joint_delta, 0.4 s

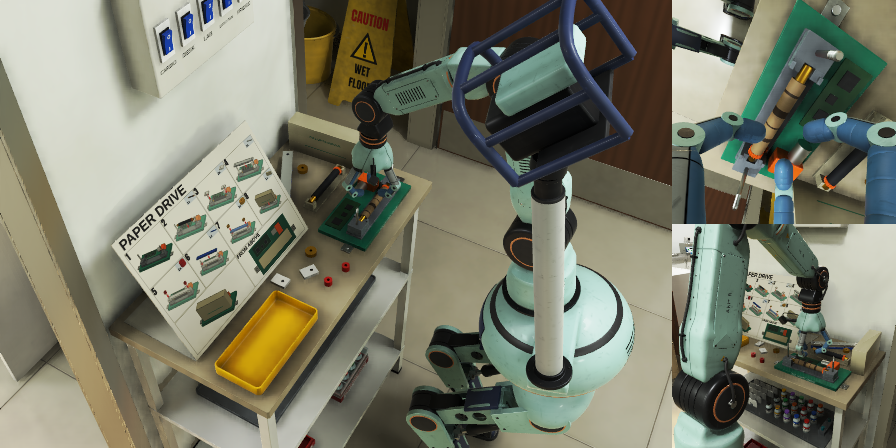R joints 13 -2 119 4 52 -4, 351 -76 77, 0 0 -100, 98 -18 0, 38, tips 0 -27 133, 24 13 133, -24 14 133. Torso joints 143. Base. Camera -7 1120 1272, 24 -65 -72, -94 -34 0

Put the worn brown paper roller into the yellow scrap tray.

R504542537498421494501t500501499i500500500m499499500
